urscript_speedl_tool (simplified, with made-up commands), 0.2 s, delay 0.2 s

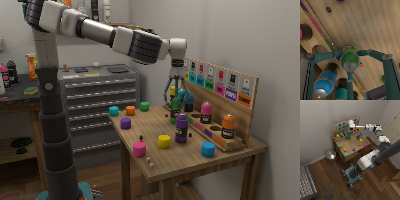R 132 422 1117, 0 100 0, -80 0 61, 46, tips 0 -29 199, 25 15 199, -26 15 199. Base. Camera 1364, 0 33 94, 100 -1 0

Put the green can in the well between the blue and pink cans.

speedl(in_tool([-0.030, -0.062, -0.172, 0.00, 0.00, 0.00]), a=5)
rq_move(210)
set_thumb([0.000, 0.000, 0.000])
set_index([0.000, 0.000, 0.000])
set_middle([0.000, 0.000, 0.000])
set_base([0.000, 0.000, 0.00])
